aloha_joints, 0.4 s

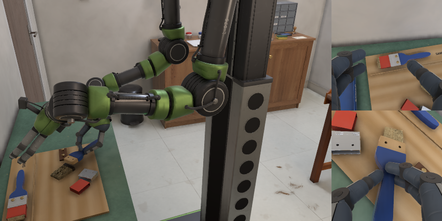R joints -2 -11 87 46 -79 11, 454 -81 58, 60 38 -70, 72 -64 27, 7, tips 0 -13 144, 12 7 144, -12 15 147. L joints 5 2 102 53 -81 56, 607 146 243, 68 -18 -71, -26 -97 0, 61, tips 0 39 146, 12 -39 147, -12 -39 147. Torso joints 828. Base. Camera 472 885 677, -30 -84 -45, -94 34 -1
[0.086, 0.034, 1.779, 0.923, -1.416, 0.969, 0.48, 0.000, 0.039, 0.146, 0.012, -0.039, 0.147, -0.012, -0.039, 0.147, -0.030, -0.189, 1.512, 0.805, -1.374, 0.198, 0.05, 0.000, -0.013, 0.144, 0.012, 0.007, 0.144, -0.012, 0.015, 0.147, 0.828, 0.000, 0.000, 0.000]

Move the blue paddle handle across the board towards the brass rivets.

[0.086, 0.034, 1.780, 0.923, -1.416, 0.969, 0.49, 0.000, 0.039, 0.146, 0.012, -0.039, 0.147, -0.012, -0.039, 0.147, 0.027, -0.180, 1.491, 0.782, -1.436, 0.126, 0.00, 0.000, -0.006, 0.141, 0.012, 0.006, 0.144, -0.012, 0.004, 0.143, 0.828, 0.000, 0.000, 0.000]
